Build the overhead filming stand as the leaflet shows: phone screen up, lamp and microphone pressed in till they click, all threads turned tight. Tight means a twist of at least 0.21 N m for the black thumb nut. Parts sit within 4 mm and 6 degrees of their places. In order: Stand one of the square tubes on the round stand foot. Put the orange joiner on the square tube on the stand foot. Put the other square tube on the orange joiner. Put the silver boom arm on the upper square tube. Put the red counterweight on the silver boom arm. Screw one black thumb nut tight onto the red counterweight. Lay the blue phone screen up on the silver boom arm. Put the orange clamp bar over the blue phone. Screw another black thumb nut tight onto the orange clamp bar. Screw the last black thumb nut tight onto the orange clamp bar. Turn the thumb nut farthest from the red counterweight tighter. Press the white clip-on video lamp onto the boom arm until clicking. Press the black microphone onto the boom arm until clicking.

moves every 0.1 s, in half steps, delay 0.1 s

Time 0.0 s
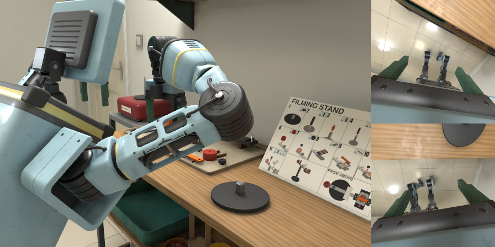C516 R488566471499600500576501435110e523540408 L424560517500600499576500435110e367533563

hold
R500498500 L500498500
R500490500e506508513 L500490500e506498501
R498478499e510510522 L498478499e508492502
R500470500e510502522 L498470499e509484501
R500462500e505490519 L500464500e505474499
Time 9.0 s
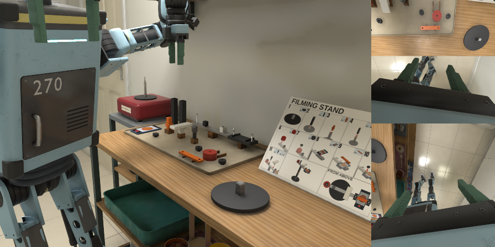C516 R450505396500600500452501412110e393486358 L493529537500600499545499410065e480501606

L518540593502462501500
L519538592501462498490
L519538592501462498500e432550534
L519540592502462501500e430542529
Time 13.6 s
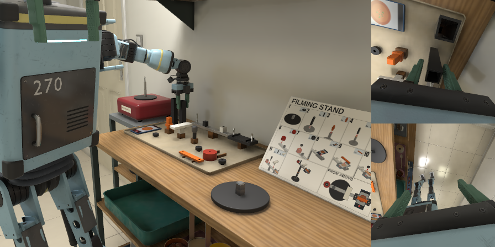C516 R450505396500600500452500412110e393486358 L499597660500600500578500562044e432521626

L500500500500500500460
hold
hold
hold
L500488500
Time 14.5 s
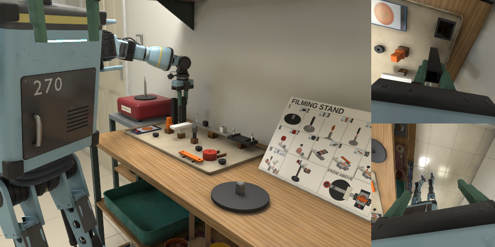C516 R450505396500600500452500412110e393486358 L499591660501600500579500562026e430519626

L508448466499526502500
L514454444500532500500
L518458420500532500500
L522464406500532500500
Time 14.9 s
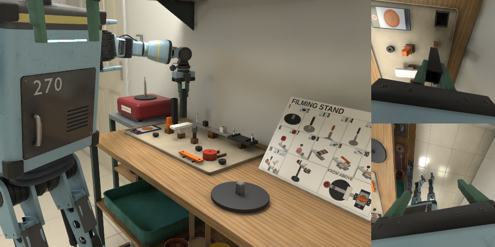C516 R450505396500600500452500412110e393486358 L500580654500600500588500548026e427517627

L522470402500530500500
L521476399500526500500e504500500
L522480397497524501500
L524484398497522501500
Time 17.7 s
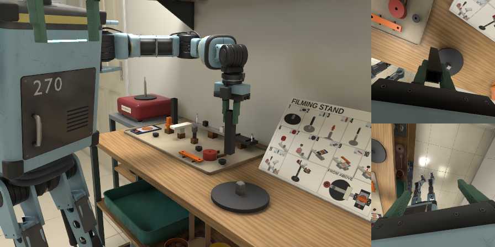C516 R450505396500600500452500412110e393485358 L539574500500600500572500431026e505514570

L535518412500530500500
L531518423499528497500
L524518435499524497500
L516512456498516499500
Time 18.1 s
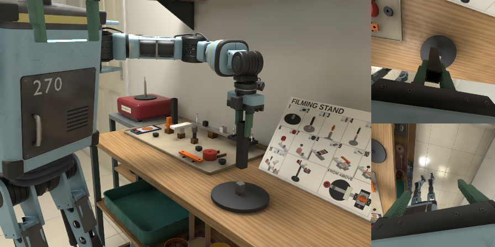C516 R450505396500600500452500412110e393485358 L546578481500600500555500416026e509515549

L509506480500508500500
hold
hold
hold
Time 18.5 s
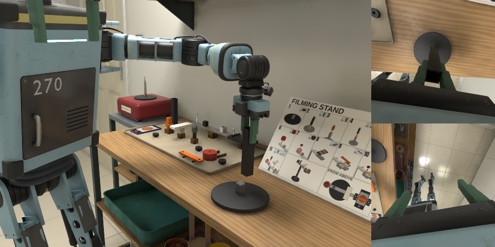C516 R450505396500600500452500412110e393485358 L548580475500600500548500412026e509517542

L485502489500496500500
L471508479500494500500
L473516480499496502500
L482520487499496502500
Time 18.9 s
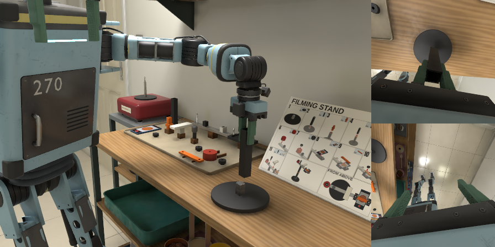C516 R450505396500600500452500412110e393485358 L545581473500600500550500413026e509517542

L493514496
L498506499
hold
hold
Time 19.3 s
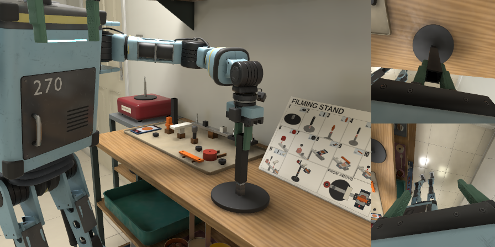C516 R450505396500600500452500412110e393485358 L543584471499600500551500414026e509519541

hold
L500500500
L500504500500502500500
L500506500
L500508500
L500510500
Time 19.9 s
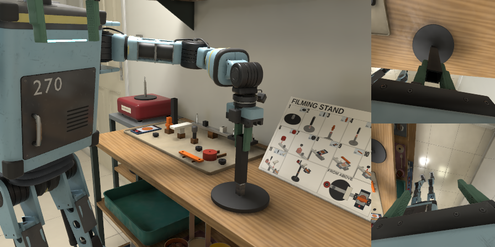C516 R450505396500600500452500412110e393485358 L543584471499600500551500414026e509519541

L500512500
L500512500
L500510500
L500510500
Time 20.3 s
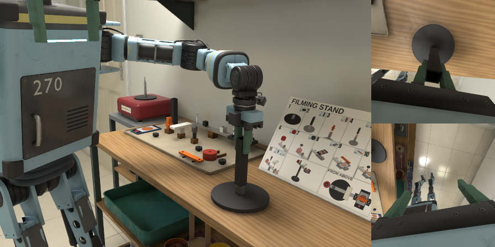C516 R450505396500600500452500412110e393485358 L543587471500600500551500414026e509521540

L500510500
L500510500e500498496
L500510500
L500508500
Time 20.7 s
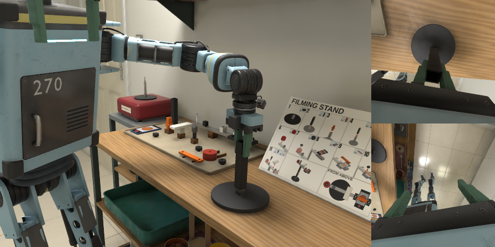C516 R450505396500600500452500412110e393485358 L543589471499600500551500414026e509521540

L498512499
L500510500
L500510500
L500510500
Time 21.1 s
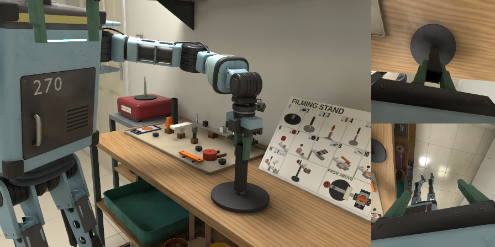C516 R450505396500600500452500412110e393485358 L543592471500600500551500414026e509522540

L498510499
L498510499
L500510500
L500510500
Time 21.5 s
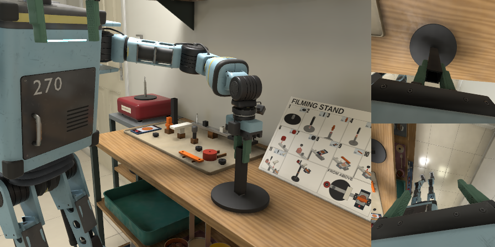C516 R450505396500600500452500412110e393485358 L543594471500600500551500414026e508523539

L500510500
hold
L500500500
hold
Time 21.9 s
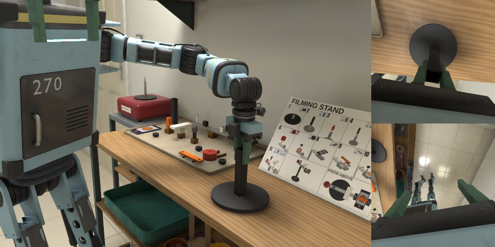C516 R449505396500600500452500412110e393485358 L543595471500600500551500414026e508524539

hold
hold
hold
hold
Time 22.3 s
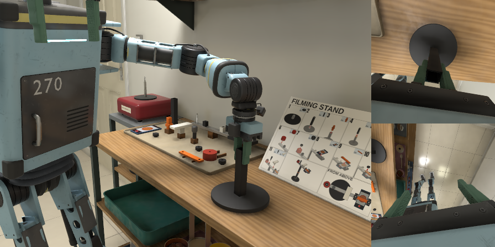C516 R450505396500600500452500412110e393485358 L543595471499600500551500414026e508524539

L500500500500500500517
hold
hold
hold
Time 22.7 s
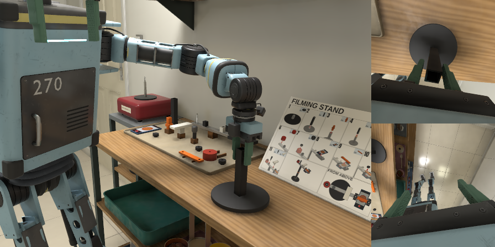C516 R450505396500600500452500412110e393485358 L543595471500600500551500414043e508524539

hold
L500486500
L498464499
L501446498
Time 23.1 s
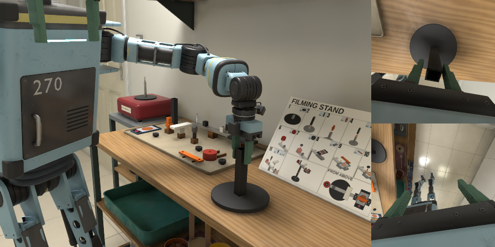C516 R450505396500600500452500412110e393485358 L543593471500600500551500414043e508524540

L500444500
R500500500 L494450515
L485460538502498501500
L477472563500496500500
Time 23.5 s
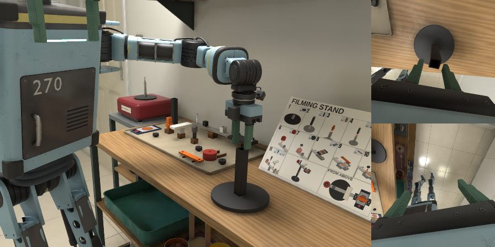C516 R450505396500600501452501412110e393485358 L542582473500600500551500414043e509519542

L468482583500496500500e493484593
L462492598e484486604
L461496602500498500497e476492606
L460500604e467496605
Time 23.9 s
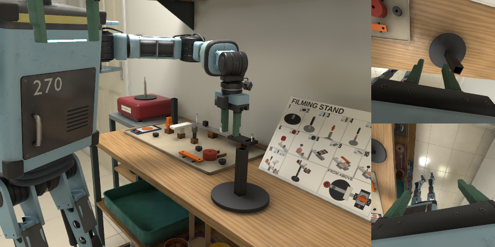C516 R450505396500600500452501412110e393486358 L535578492500600500553500415043e507515561

L460506604501498503500
L460506604501496503500
L460508604
L460508604502498501500
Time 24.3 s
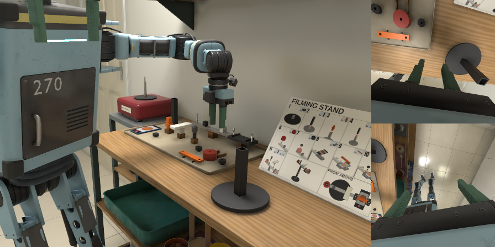C516 R450505396500600501452501412110e393485358 L527579514500600500555500416040e499515583

L460508604
L460510604502498501497
L462510605
L463510603500498500500
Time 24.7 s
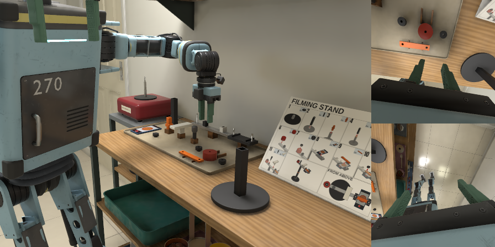C516 R450505396500600501452501412110e393485358 L519581537500600500556500417037e485515602

L463512603500498500500
L463514603502498501500
L463514603
L463514603500498500500e401494544
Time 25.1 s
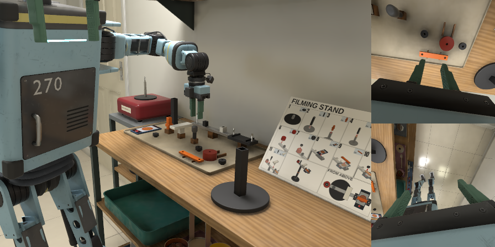C516 R450505396500600500452501412110e393485358 L511583559500600500557500418037e465513617

L463514603500496500500
L461514602
L460518604
L463516603502498501500
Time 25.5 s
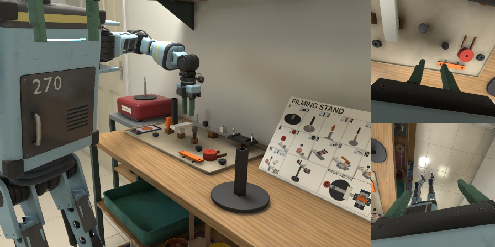C516 R450505396500600500452501412110e393485358 L503586582500600500558500419037e445511625

L461518602502496501500e424494507
L462518601e426496504
L461518600500498500500e435496501
L460520601500498500500e441494498
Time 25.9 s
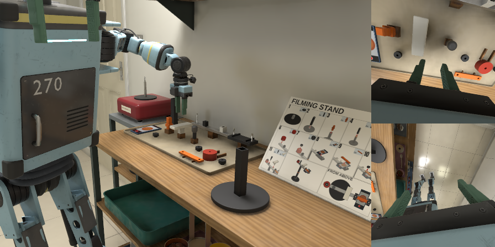C516 R450505396500600501452501412110e393486358 L496590604500600500560500420037e428509627

L458520600500498500500e448496498
L457522595e458498497
L461518588500498500500e465502496
L463518580500496500500e472504496
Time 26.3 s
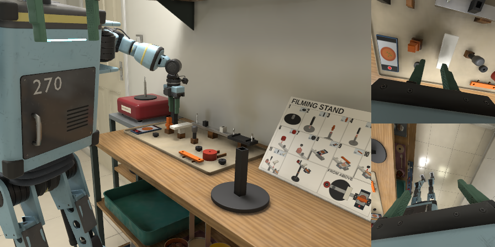C516 R450504396500600500452501412110e393485358 L487595625500600500560500420037e416508626

L468516567e479504497
L478510543e487504499
L490504517
L498500503502500501500
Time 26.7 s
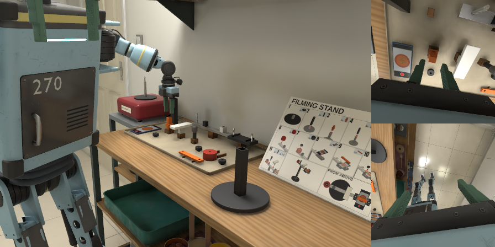C516 R449505396500600500452500412110e393485358 L481597637500600500562500421037e412509626

L503500499
hold
L503510499
L503524499499498497500
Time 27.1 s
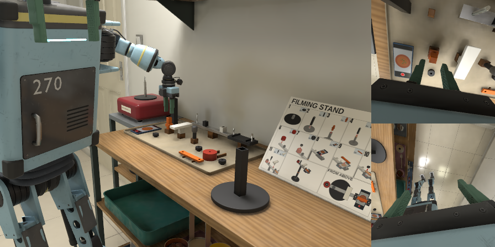C516 R450505396500600500452500412110e393485358 L481598637500600500562500421037e412509626

L504534500
L502534501
L500530500
L500530500
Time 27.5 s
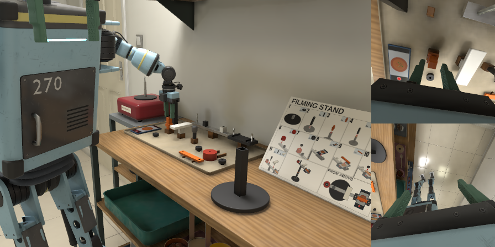C516 R450505396500600500452500412110e393485358 L482604637501600500562499422037e414511626

L500530500
L500530500
L500522500e507514500
L500510500e501510498
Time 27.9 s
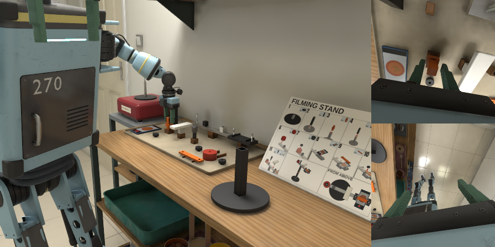C516 R450505396500600500452500412110e393485358 L482611637501600500562500422037e416514626

hold
hold
L500500500500500500463
hold
hold
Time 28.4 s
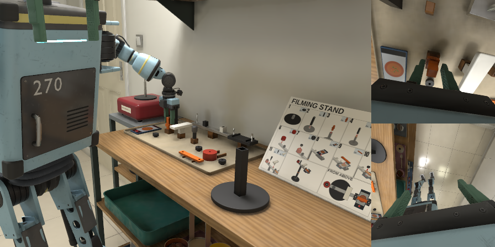C516 R450505396500600500452500412110e393485358 L482611637501600500562500422037e416515626

hold
hold
hold
hold
hold
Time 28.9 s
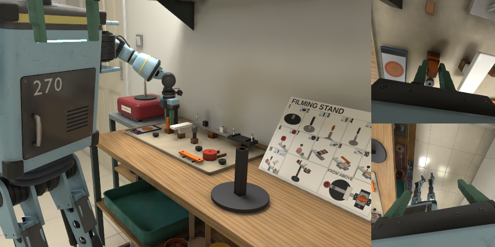C516 R450505396500600500452500412110e393486358 L482611637501600500562500422020e417515626

hold
L500486500
L500464500
L500448500
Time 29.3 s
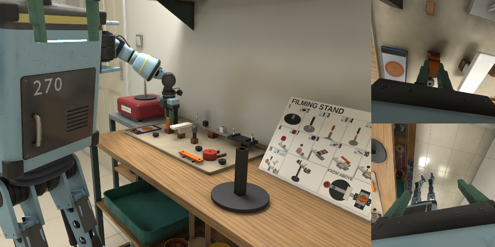C516 R450505396500600500452500412110e393486358 L482610637501600500562500422019e416514626

L500444500500502500500
L505444491500512500500e485484498
L516444477499526502500e494486499
L531446455500534500500e509484501
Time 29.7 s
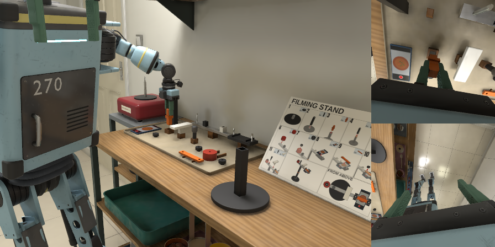C516 R450505396500600500452500412110e393485358 L482599637501600500559500420019e413510626

L543452434500536500500e523486504
L551456421500534500500e535492504
L552464414500530500500e544496504
L551470412499528502500e554500503
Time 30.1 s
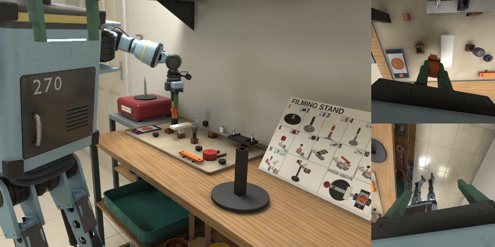C516 R450504396500600500452500412110e393485358 L490588624501600500537500407019e416507626

L550470409500526500500e556502503
L549474408500526500500e562504501
L548476405500524500500e568508498
L546476404498524499500e570510494
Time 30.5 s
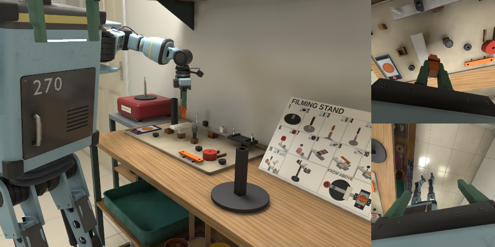C516 R450505396500600500452500412110e393485358 L501582604501600500518500402019e429507626

L544478403500524500500e578510490
L544478403500524500500e582512485
L543480402500522500500
L543480402498522499500
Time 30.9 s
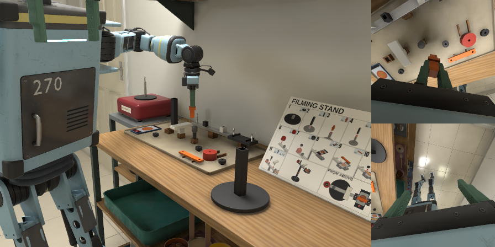C516 R450505396500600500452500412110e393485358 L510577583500600500500500400019e445509624

L541480401499522502500
L539480400500522500500
L538480399498524499500
L535480400498524499500
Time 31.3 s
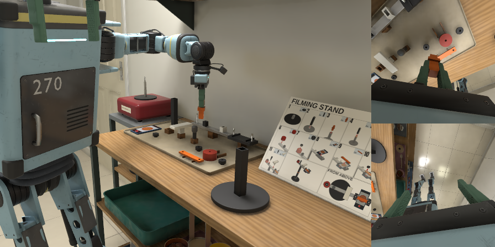C516 R450505396500600500452500412110e393485358 L519572562500600500483500401019e464512617

L535480400500524500500
L533482399500524500500
L531482398500524500500
L531484398498524499500e572498424
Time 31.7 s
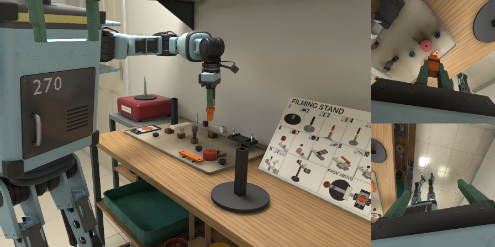C516 R450505396500600500452500412110e393485358 L526568540500600499466499406019e482514605

L531484398498524499500
L530486397500526500500
L530486397500526500500
L530490397500528500500
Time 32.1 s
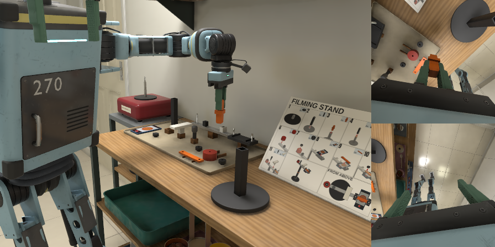C516 R450505396500600500452500412110e393485358 L532565518500600499449499414019e497514587

L529492394498528499500
L529494394498528499500
L528498396499530497500
L528504400501530498500e520494398
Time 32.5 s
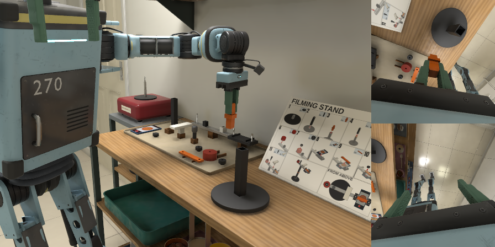C516 R450505396500600500452500412110e393485358 L538563495499600499432499427019e506514566

L526510407500530500500e513496401
L524514419500526500500e507500412
L520520433500522500500
L514512455498516499500
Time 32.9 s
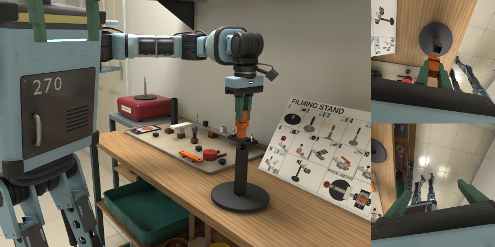C516 R450505396500600500452500412110e393485358 L543565475499600500418499443019e509514545

hold
hold
hold
L499502502
